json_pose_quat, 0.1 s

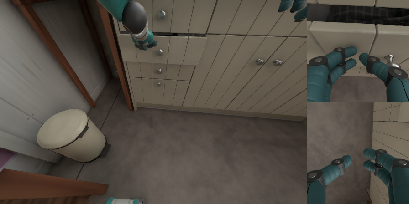R 454 -225 872, 23 0 -97, 97 2 23, 18, tips 0 -18 145, 12 17 146, -12 17 147. L 722 109 692, 80 0 -60, 0 -100 0, 4, tips 0 11 145, 12 -10 146, -12 -10 147. Base. Head 7 49. Camera 171 9 894, 66 8 -75, 12 -99 0
{"right": {"position": [0.454, -0.225, 0.872], "rotation": [0.084, 0.694, 0.711, 0.082], "gripper": 0.018, "thumb": [0.000, -0.018, 0.145], "index": [0.012, 0.017, 0.146], "middle": [-0.012, 0.017, 0.147]}, "left": {"position": [0.722, 0.109, 0.692], "rotation": [0.002, -0.893, 0.000, -0.449], "gripper": 0.004, "thumb": [0.000, 0.011, 0.145], "index": [0.012, -0.010, 0.146], "middle": [-0.012, -0.010, 0.147]}, "base": [0.000, 0.000, 0.000], "head": [0.120, 0.850]}

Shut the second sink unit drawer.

{"right": {"position": [0.455, -0.224, 0.872], "thumb": [0.000, -0.019, 0.146], "index": [0.012, 0.017, 0.147]}, "left": {"position": [0.734, 0.109, 0.692], "rotation": [-0.001, -0.889, -0.002, -0.457], "gripper": 0.005, "thumb": [0.000, 0.012, 0.145], "index": [0.012, -0.011, 0.147]}}
